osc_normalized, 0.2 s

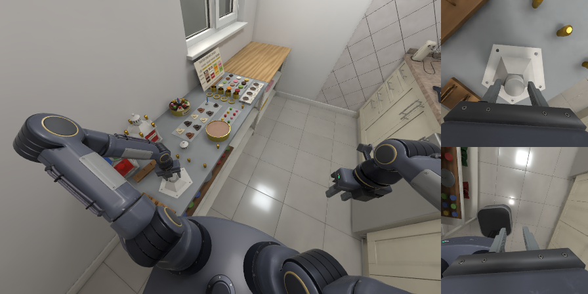R 301 -309 314, 0 0 -100, 0 -100 0, 35. L 335 354 61, -1 1 -100, 49 -87 -1, 57. Base. Head 14 52. Camera 45 18 787, 60 15 -79, 24 -97 0

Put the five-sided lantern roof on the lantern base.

[0.000, 0.000, 0.000, 0.000, 0.000, 0.000, 0.36, 0.000, 0.000, 0.000, 0.000, 0.000, 0.000, 0.39, 0.000, 0.000, 0.000, 0.000, 0.000]
